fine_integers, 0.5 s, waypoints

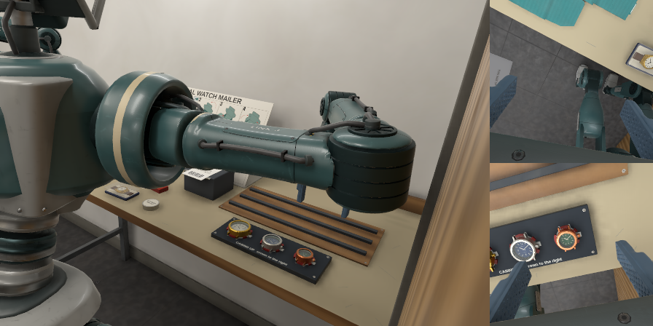R 275 -479 152, 0 0 -100, -26 -96 0, 90. L 342 293 224, 0 0 -100, 0 -100 0, 110. Base. Camera -388 -502 486, 89 27 -37, 32 -95 7
27508,-47899,15214,-31102,4165,5,9037,34170,29286,22445,31416,1,1,11000,0,0,0

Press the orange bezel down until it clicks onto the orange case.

done
